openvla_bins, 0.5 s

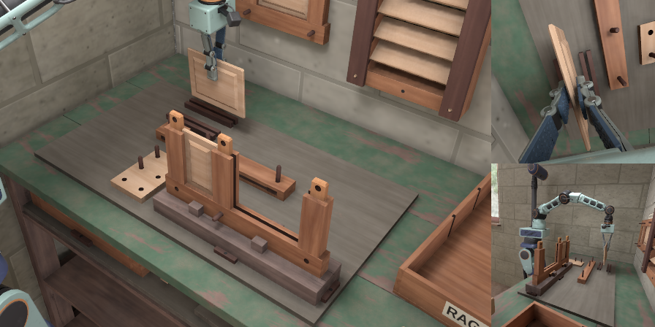R -71 -225 1378, 1 75 66, -61 53 -59, 14. Base. Camera 878, 2 -78 -62

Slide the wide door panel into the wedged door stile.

157 149 41 128 123 131 0 128 128 128
